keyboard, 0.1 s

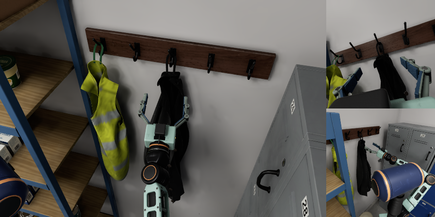R 12 611 712, 11 -29 95, 99 0 -12, 127. Camera 2231, 0 68 73, 100 0 0

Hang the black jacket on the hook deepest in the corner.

> r1 w2 i1
